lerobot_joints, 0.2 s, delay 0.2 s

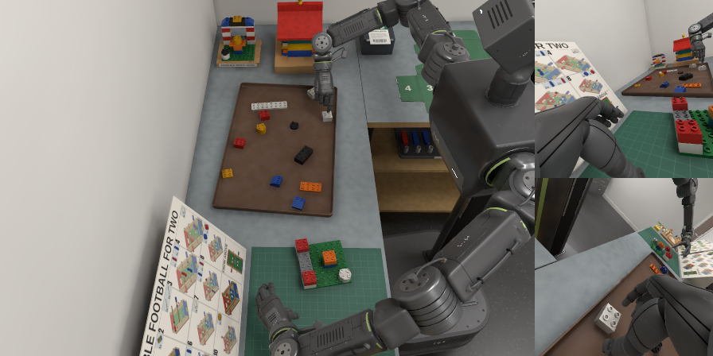R joints 100 101 -121 101 124 -71 -98, 312 -440 57, 0 0 -100, 8 100 0, 33, tips 13 8 104, 13 70 106, 5 36 62, -8 34 55, -18 32 50. L joints 89 35 -140 47 -161 -69 -85, 577 227 66, -28 -51 -81, -56 78 -30, 81, tips 13 10 103, 18 -89 104, 3 -90 105, -11 -90 102, -24 -88 86. Torso joints 679. Base. Camera 626 634 1093, -5 -61 -79, -99 14 -5
{"right_j1.pos": 100.4, "right_j2.pos": 100.5, "right_j3.pos": -120.9, "right_j4.pos": 100.6, "right_j5.pos": 123.5, "right_j6.pos": -70.6, "right_j7.pos": -97.8, "right_grip.pos": 41, "right_thumb_x.pos": 13.0, "right_thumb_y.pos": 7.9, "right_thumb_z.pos": 104.2, "right_index_x.pos": 12.6, "right_index_y.pos": 70.5, "right_index_z.pos": 105.6, "right_middle_x.pos": 5.5, "right_middle_y.pos": 36.2, "right_middle_z.pos": 62.5, "right_ring_x.pos": -8.3, "right_ring_y.pos": 33.6, "right_ring_z.pos": 55.3, "right_little_x.pos": -17.9, "right_little_y.pos": 32.5, "right_little_z.pos": 50.5, "left_j1.pos": 88.7, "left_j2.pos": 35.2, "left_j3.pos": -139.8, "left_j4.pos": 46.7, "left_j5.pos": -161.4, "left_j6.pos": -69.3, "left_j7.pos": -85.2, "left_grip.pos": 100, "left_thumb_x.pos": 12.6, "left_thumb_y.pos": 10.4, "left_thumb_z.pos": 103.3, "left_index_x.pos": 17.7, "left_index_y.pos": -89.1, "left_index_z.pos": 104.2, "left_middle_x.pos": 3.3, "left_middle_y.pos": -89.5, "left_middle_z.pos": 105.2, "left_ring_x.pos": -10.5, "left_ring_y.pos": -90.1, "left_ring_z.pos": 102.1, "left_little_x.pos": -23.6, "left_little_y.pos": -87.9, "left_little_z.pos": 85.7, "t1.pos": 679.1, "forward.pos": 0.0, "left.pos": 0.0, "turn_left.pos": 0.0}

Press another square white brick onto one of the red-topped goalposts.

{"right_j1.pos": 99.7, "right_j2.pos": 99.8, "right_j3.pos": -122.2, "right_j4.pos": 101.3, "right_j5.pos": 123.7, "right_j6.pos": -68.2, "right_j7.pos": -97.9, "right_grip.pos": 37, "right_thumb_x.pos": 13.0, "right_thumb_y.pos": 11.9, "right_thumb_z.pos": 104.2, "right_index_x.pos": 12.6, "right_index_y.pos": 68.5, "right_index_z.pos": 105.6, "right_middle_x.pos": 5.5, "right_middle_y.pos": 36.2, "right_middle_z.pos": 62.6, "right_ring_x.pos": -8.3, "right_ring_y.pos": 33.6, "right_ring_z.pos": 54.6, "right_little_x.pos": -17.7, "right_little_y.pos": 32.4, "right_little_z.pos": 50.5, "left_j1.pos": 88.6, "left_j2.pos": 35.2, "left_j3.pos": -139.8, "left_j4.pos": 46.7, "left_j5.pos": -161.4, "left_j6.pos": -69.3, "left_j7.pos": -85.2, "left_grip.pos": 100, "left_thumb_x.pos": 12.7, "left_thumb_y.pos": 10.4, "left_thumb_z.pos": 103.3, "left_index_x.pos": 17.7, "left_index_y.pos": -89.0, "left_index_z.pos": 104.3, "left_middle_x.pos": 3.3, "left_middle_y.pos": -89.5, "left_middle_z.pos": 105.2, "left_ring_x.pos": -10.5, "left_ring_y.pos": -90.1, "left_ring_z.pos": 102.1, "left_little_x.pos": -23.7, "left_little_y.pos": -87.9, "left_little_z.pos": 85.7, "t1.pos": 679.0, "forward.pos": 0.1, "left.pos": 0.0, "turn_left.pos": 0.0}
